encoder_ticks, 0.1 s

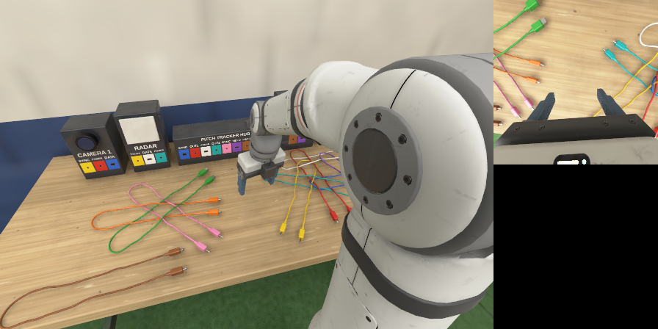R joints 0 -1 120 4 51 -19, 471 10 89, 17 6 -98, 28 -96 -1, 82. Torso joints 335. Base. Head -12 38. Camera 8 133 530, 77 -16 -61, -20 -98 0
2053,2037,3415,2098,2628,1830,82,335,0,0,2048,1916,2477

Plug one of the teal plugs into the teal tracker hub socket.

2121,2047,3411,2213,2569,1553,42,335,0,0,2048,1917,2478
